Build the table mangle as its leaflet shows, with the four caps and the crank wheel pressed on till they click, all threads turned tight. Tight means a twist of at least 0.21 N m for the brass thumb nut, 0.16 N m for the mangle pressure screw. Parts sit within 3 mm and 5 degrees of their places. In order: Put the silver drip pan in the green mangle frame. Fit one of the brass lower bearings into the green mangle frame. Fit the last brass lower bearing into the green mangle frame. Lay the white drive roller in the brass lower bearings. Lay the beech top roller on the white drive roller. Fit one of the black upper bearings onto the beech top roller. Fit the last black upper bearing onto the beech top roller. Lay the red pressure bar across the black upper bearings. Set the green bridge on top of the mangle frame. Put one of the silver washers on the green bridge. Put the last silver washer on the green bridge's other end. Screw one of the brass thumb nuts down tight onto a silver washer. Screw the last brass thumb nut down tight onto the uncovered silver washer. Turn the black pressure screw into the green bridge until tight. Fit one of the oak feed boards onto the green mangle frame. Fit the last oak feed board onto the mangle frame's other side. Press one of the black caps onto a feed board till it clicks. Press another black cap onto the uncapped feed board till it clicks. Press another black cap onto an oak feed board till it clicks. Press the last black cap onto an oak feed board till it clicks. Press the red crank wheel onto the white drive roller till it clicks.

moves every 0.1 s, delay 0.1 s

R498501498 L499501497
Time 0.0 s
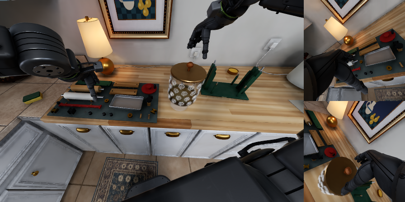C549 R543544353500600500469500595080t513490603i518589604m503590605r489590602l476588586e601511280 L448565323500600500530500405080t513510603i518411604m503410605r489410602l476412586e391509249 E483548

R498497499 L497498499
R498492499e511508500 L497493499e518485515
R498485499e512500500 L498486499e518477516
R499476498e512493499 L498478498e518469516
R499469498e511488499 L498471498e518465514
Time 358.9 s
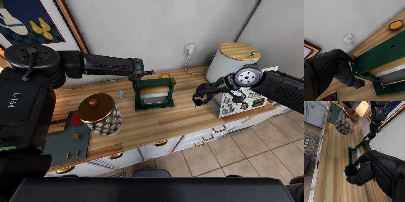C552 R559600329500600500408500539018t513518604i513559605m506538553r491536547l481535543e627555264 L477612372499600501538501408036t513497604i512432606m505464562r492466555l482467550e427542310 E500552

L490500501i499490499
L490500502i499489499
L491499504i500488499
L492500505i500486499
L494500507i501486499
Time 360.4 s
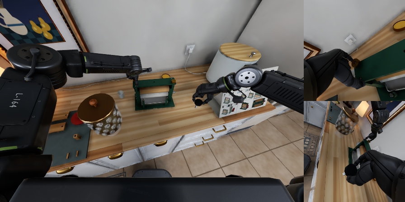C552 R559600328500600500408500539018t513518604i513559605m506538553r491536547l481535543e628555263 L474612378499600500539501408041t513497604i511421605m505464562r492466555l482467550e428542310 E500552

L508499499i502507501
L509499497
L509499496i502508501
L508499494i502509501
L506499493i502510501
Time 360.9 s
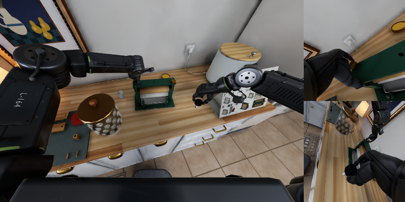C552 R559600328500600500408500539018t513518604i513559605m506538553r491536547l481535543e627555263 L477612378499600501539501408042t513497604i513420605m505464562r492466555l482467550e430543310 E500552

L505500491i501511501
L503500491i500512501
L501499490i499512501
L499499490i499511501
L497499490i498508500
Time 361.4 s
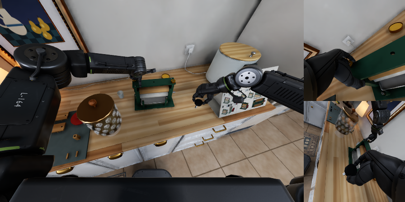C552 R559600328500600500408500539018t513518604i513559605m506538553r491536547l481535543e627555263 L479612375499600501538501407038t513497604i516428606m505464562r492466555l482467550e430542310 E500552

L496500491i498504500
L494500492i498500500
L493500492i497498500
L492500493i496495499
L492500494i496494499
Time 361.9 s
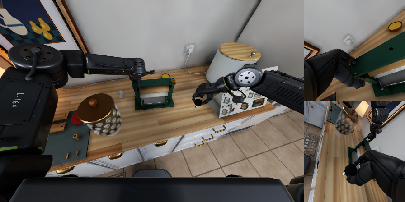C552 R559600329500600500408500539018t513518604i513559605m506538553r491536547l481535543e627555263 L478612373499600501538501407036t513497604i514433606m505464562r492466555l482467550e428542310 E500552

L491500496i497492499e497498499
L491500497i498491499e497498499
L490500499i499491499e497498499
L490500501i499490499
L490500503i499489499
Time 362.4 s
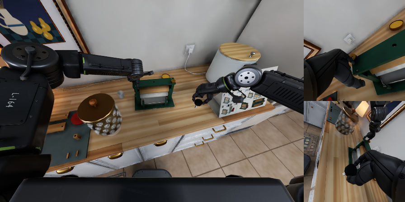C552 R559600329500600500408500539018t513518604i513559605m506538553r491536547l481535543e627555264 L476612372499600501538501407037t513497604i512431605m505464562r492466555l482467550e426541309 E500552

Rt500514497i502486497 L490500504i500488499
L492500506i500486498
L494500507i501486498
L496500508i502486498
L498500508
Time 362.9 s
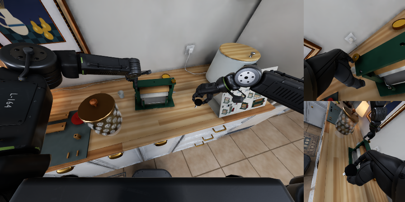C552 R559600329500600500408500539018t512518604i513560606m506538553r491536547l481535543e627555264 L473612374499600501539501408041t513497604i510423604m505464562r492466555l482467550e425541309 E500552

L500499507i503494500
L501499506i503499500
L501499504i501507501
L501499504i500509501
L503499504i499508501
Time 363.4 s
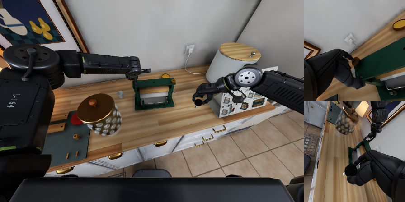C552 R559600328500600500408500539018t512518604i513560606m506538553r491536547l481535543e627555263 L473612376499600500538501408043t513497604i513418604m505464562r492466555l482467550e426542309 E500552

L505499503i500508501
L507499502i501507501
L508499500i502507501
L509499499i502507502
L509499498i502508502
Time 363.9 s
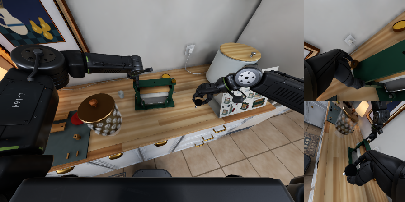C552 R559600328500600500408500539018t512518604i513560606m506538553r491536547l481535543e628555263 L475612378499600500539501408042t513497604i511421604m505464562r492466555l482467550e429543310 E500552

L509499496i503510502
L508500494
L508500492i503513501
Rt502514497 L507499491i503514501
L507499490i503517501
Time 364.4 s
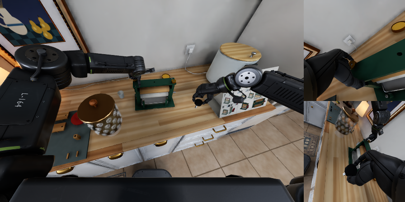C552 R559600328500600500408500539018t512518604i513560606m506538553r491536547l481535543e628555262 L478612377498600501539501408044t513497604i512417604m505464562r492466555l482467550e431543310 E500552

L505499489i503520501
L505499488i502522501
L501498497500500500500i502525501
Li501528501
Li500528500
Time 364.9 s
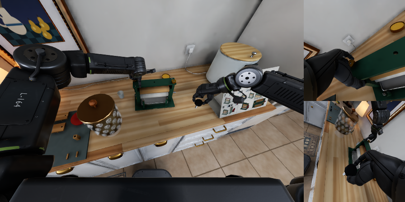C552 R559600328500600500408500539018t512518604i513560606m506538553r491536547l481535543e628555262 L479612376499600501539501408042t513497604i516421605m505464562r492466555l482467550e430543309 E500552

Li499521499
hold
Li498492501
Li497483501
Li498482501
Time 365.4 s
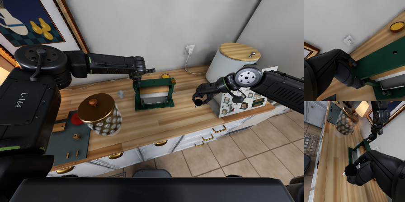C552 R559600329500600500408500539018t512518604i513560606m506538553r491536547l481535543e627555264 L479612377499600501539501408031t513497604i515442605m505464562r492466555l482467550e430543311 E500552

Li497479500
Li498477499
Li498476498
Rt503514497 Li498474497
Lt500498500i498485499
